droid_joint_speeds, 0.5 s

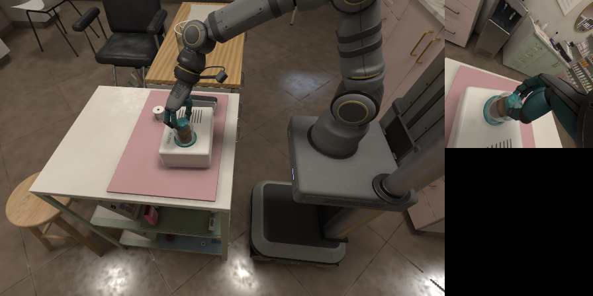R joints 25 18 22 102 34 46 -80, 505 52 168, 0 -2 -100, 58 81 -1, 26, tips 13 20 104, 20 58 105, 5 58 105. Torso joints 497. Base. Camera 346 464 619, 7 -59 -80, -99 -10 -1

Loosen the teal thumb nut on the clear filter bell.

[-0.26, 0.85, 0.17, -1.25, -0.72, 1.42, -1.11, 0.87, 0.002, 0.003, -0.002, 0.000, 0.000, 0.000, 0.000, 0.000, 0.000, 0.000, 0.000, 0.000, 0.000]
